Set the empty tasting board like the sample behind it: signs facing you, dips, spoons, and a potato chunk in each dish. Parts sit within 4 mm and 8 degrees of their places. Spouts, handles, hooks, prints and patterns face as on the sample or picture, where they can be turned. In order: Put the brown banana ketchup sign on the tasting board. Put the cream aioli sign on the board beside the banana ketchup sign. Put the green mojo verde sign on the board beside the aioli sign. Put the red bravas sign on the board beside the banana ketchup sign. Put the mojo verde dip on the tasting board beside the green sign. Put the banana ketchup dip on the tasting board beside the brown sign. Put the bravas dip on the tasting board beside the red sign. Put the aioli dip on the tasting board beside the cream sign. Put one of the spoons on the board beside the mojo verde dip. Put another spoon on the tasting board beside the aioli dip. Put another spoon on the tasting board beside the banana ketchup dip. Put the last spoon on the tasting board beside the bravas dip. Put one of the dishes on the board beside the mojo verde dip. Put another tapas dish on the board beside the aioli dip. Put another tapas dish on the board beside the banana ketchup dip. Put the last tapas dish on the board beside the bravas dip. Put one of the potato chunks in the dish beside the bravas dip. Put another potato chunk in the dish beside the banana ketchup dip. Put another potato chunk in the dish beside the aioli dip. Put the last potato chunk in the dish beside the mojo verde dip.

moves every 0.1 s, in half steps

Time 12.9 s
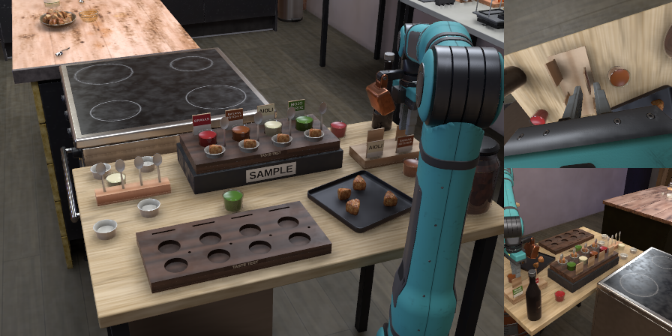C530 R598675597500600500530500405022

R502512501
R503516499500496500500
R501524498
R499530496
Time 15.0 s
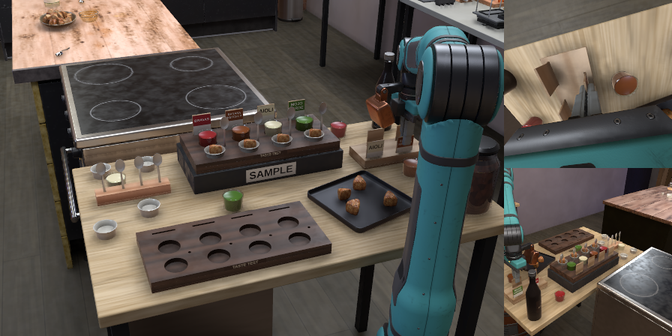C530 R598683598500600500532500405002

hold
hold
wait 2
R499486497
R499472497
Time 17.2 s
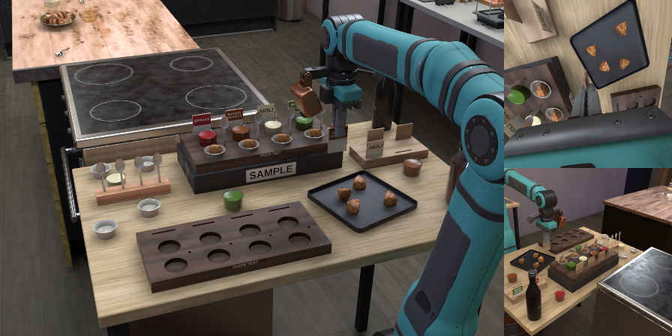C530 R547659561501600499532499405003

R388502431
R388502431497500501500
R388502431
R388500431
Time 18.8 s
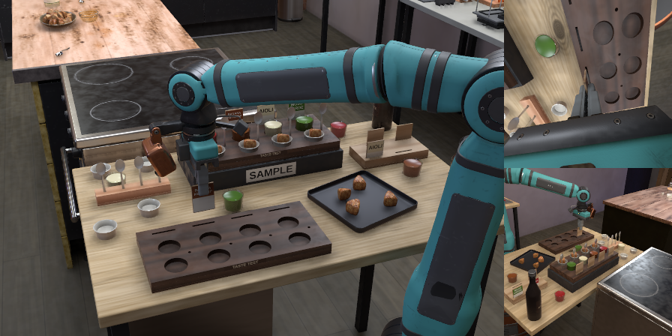C530 R473670517501600498533498406003

R493524495
hold
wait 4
R502498501
R504498501
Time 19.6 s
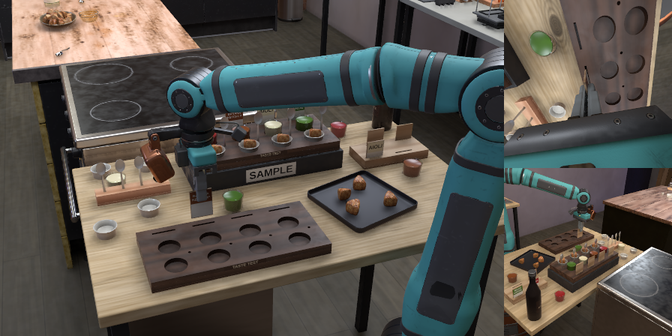C530 R473673517501600498533497406003

hold
hold
hold
R503502499
R503508499
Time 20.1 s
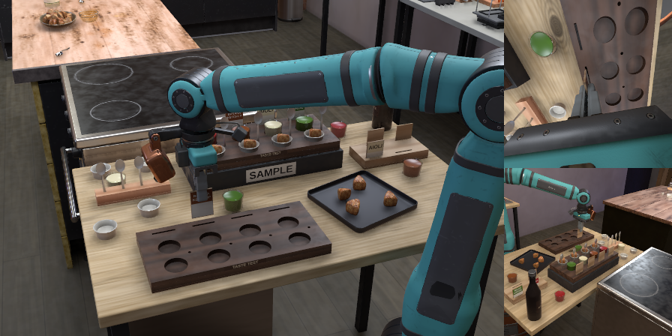C530 R473673517501600498533497406003

R504518499
R504526499
R504528501
R502526501
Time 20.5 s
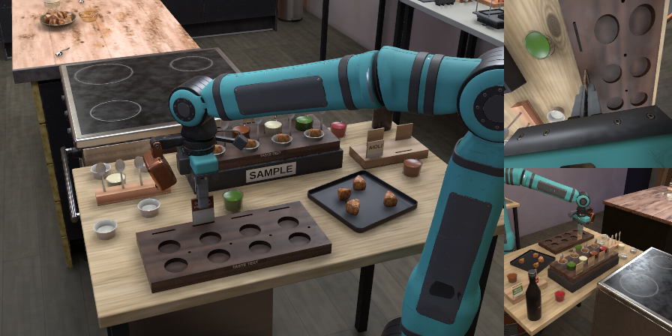C530 R474678517501600498533497406003

R499520502
R500514500
R502508501
hold
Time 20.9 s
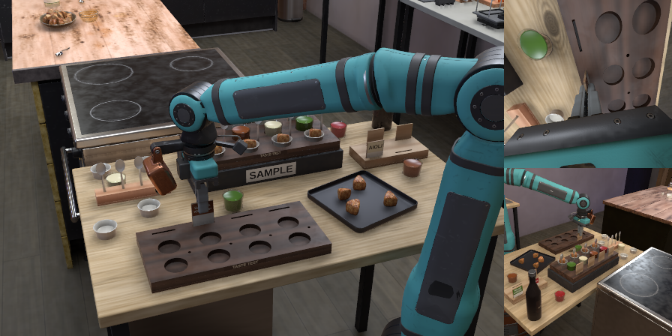C530 R473680517501600497533497406003

hold
R502500501
R502500501500500500523
hold
hold
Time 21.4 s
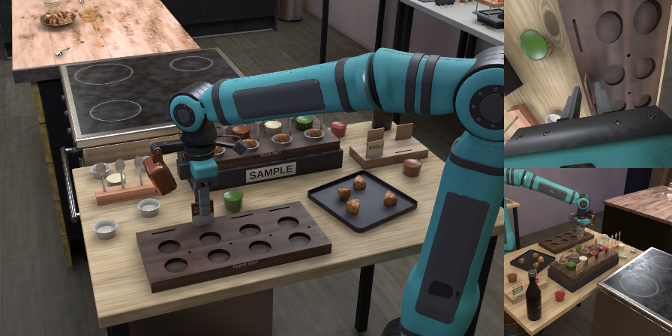C530 R473681518501600497533497406026

hold
hold
hold
R503484499
R502468501
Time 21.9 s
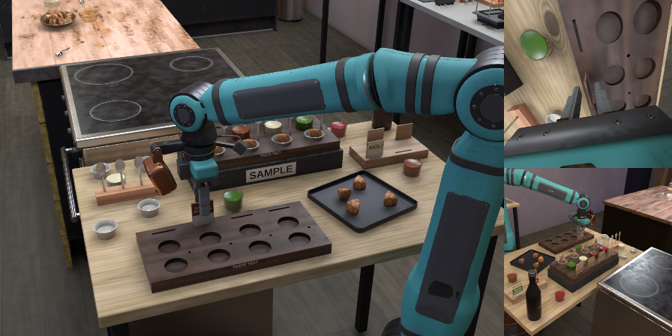C530 R473680517501600497533497406026

R506444502
R514428509
R540426524
R567434544502500501497
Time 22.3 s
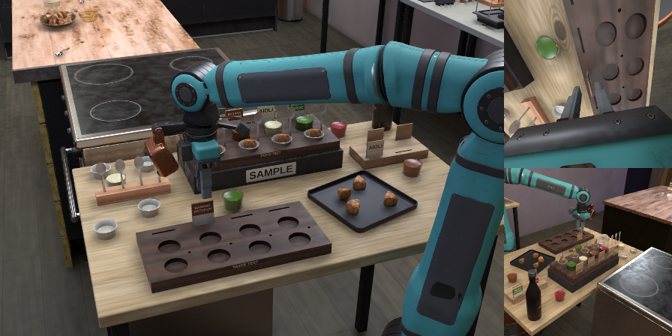C530 R476669519501600497533497406026

R591454561
R603468569
R607484575
R611490576
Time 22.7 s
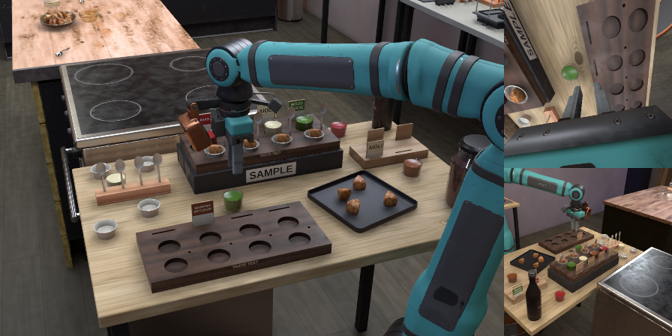C530 R493662531500600497533497406023

R611496576
R612498575
R610500574503500499500
R609500576
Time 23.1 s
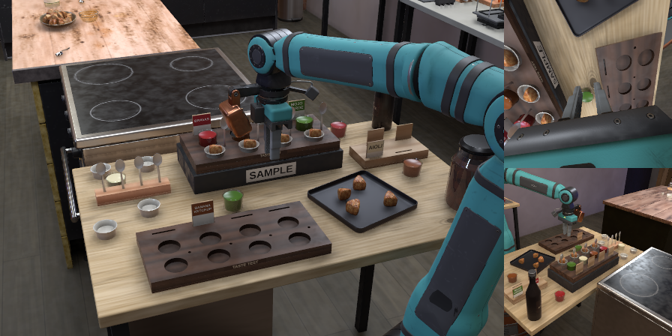C530 R513662545500600497533498406023

R611500576
R611500576503500499500
R611500576
R609500576
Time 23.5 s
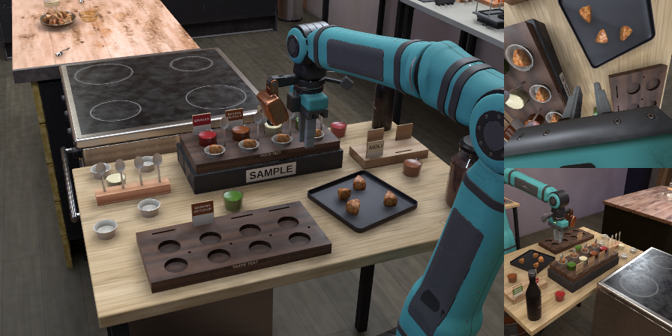C530 R533662559499600498533498405023

R611500578503500499500
R611500578
R611500576
R609504576
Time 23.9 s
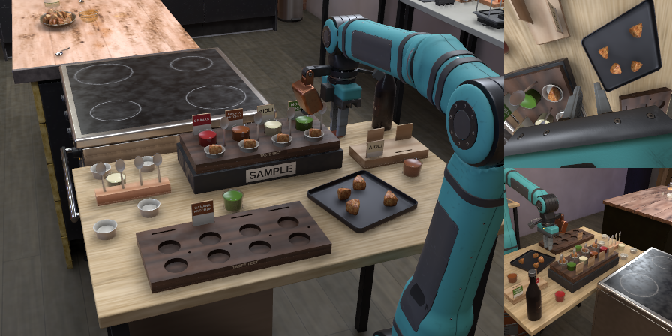C530 R552662573499600498533499405023

R609512576
R608522573503500497500
R596538565
R577550552
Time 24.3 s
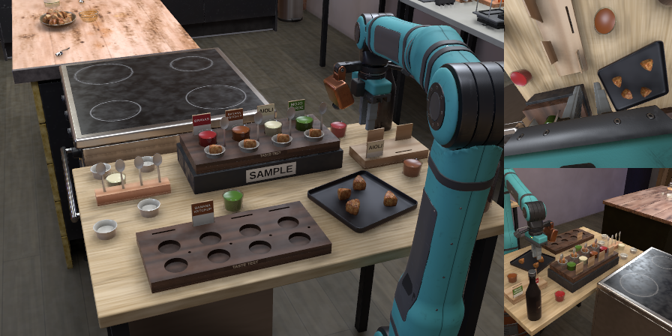C530 R572666586499600499533500405023

R548552533
R524544517
R507526504
R503510499
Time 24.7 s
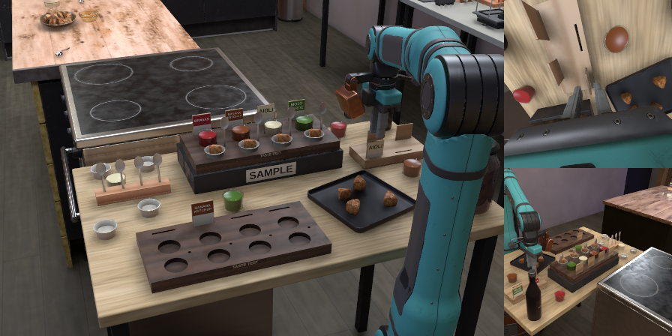C530 R578674591500600500533500405023

hold
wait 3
R499498497
R497498497
hold
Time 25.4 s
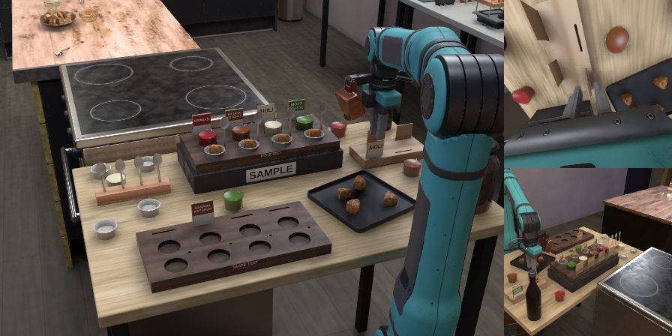C530 R578674591500600500533500405023

hold
hold
R501504496499502502500
R499514496
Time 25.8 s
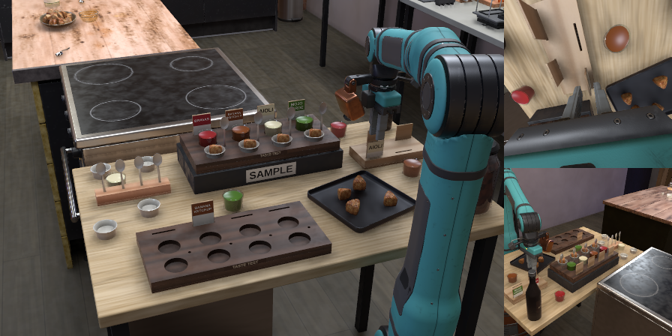C530 R578675591500600500532500405023

R499528496
R499536497
R501534498
R501526498500500500497
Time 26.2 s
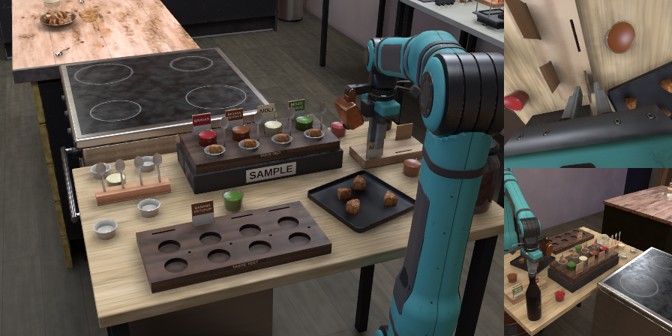C530 R578681591499600499532500405023

R501514498
R501506498
R501502498501500498497
hold
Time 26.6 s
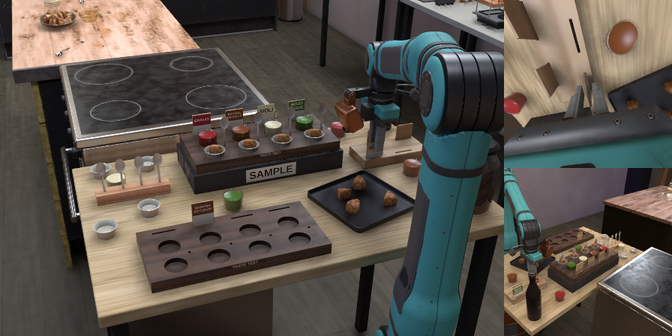C530 R578683591500600499532499405017

R499498497502500501497
hold
R499498497500500500497
R501498498
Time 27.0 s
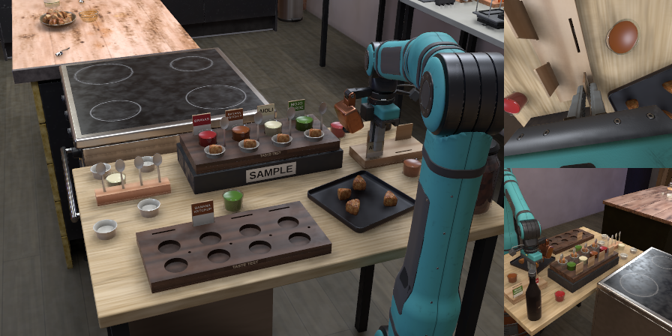C530 R578683590500600500532500405011

R501498498500500500497
hold
R499498497500500500497
hold
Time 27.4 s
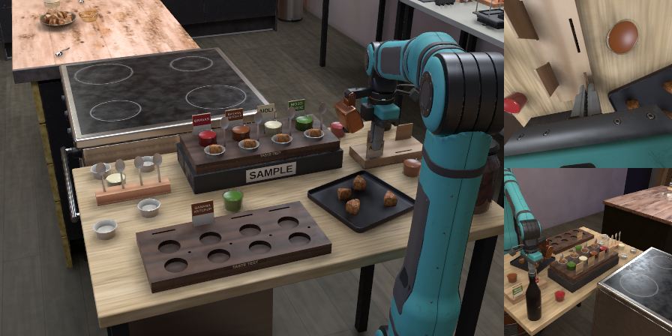C530 R578683591500600500532500405003

hold
R501498498
hold
R501498498500500500507
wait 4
R501486498
R501472498
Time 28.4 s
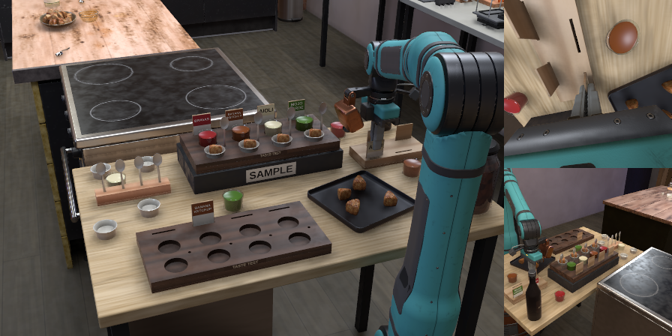C530 R578682591500600500532500405003

R499454497
R497442495
R491430490
R479424480
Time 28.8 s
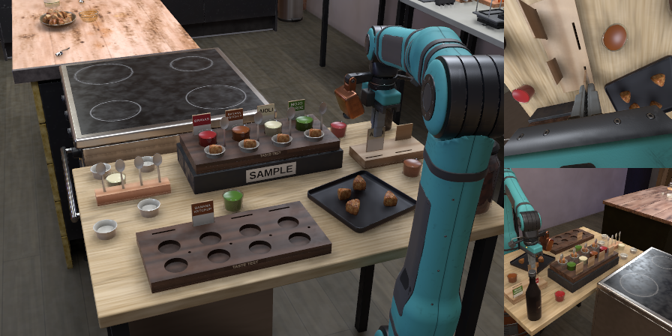C530 R577671590500600500532500405003

R452428461
R425442439
R407460425
R400476416
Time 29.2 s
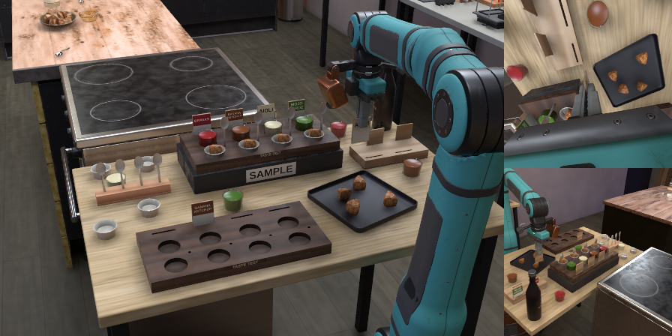C530 R563662579501600500532500405003

R398488415497500501500
R396496415
R396498415
R395498416
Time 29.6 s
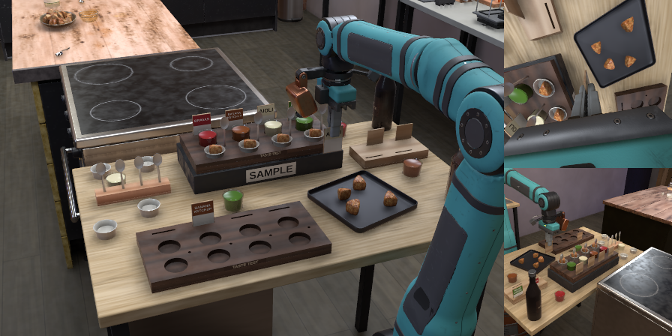C530 R545661564501600499532499405003

R396498415
R396500415497500501500
R396498415
R396500415
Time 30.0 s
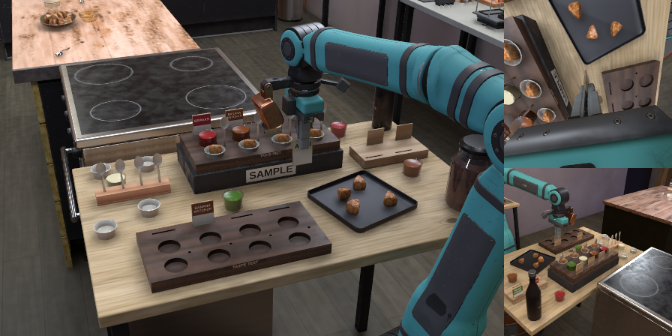C530 R526661549501600499532498405003

R396502415
R394504414497498503500
R396510415
R397520417
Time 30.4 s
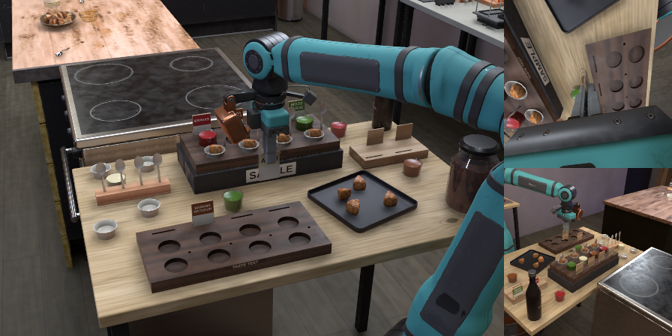C530 R507662534501600498532498405003

R409536427497500501500
R426550439
R452552460
R477544480
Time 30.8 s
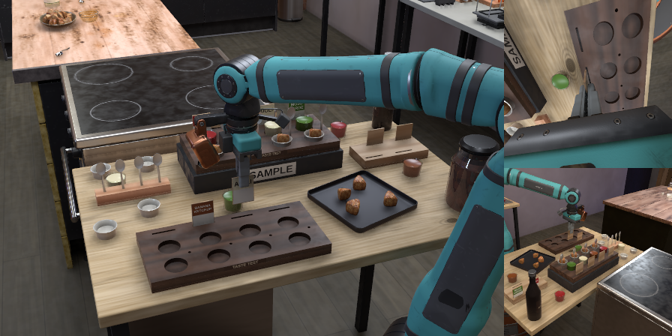C530 R494670524501600497532497405003

R494526494
hold
hold
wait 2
R501504498
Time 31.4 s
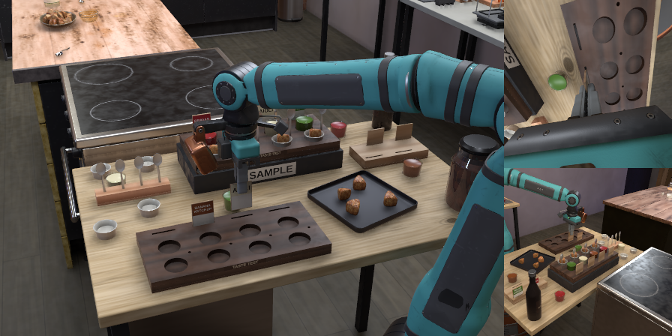C530 R494673524500600497532497405003

R501510498
R503520499
R502526501
R502528501
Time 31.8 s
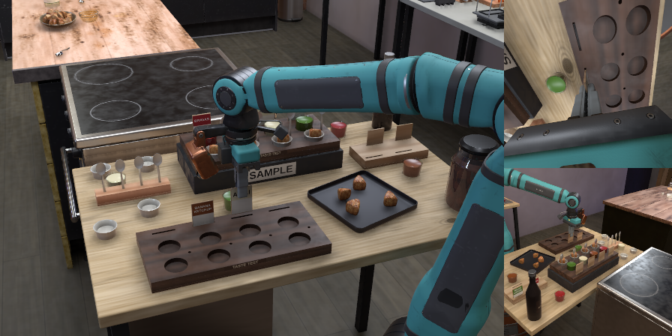C530 R494676524500600497532497405003

R499526502
R500520500
R502516501
hold
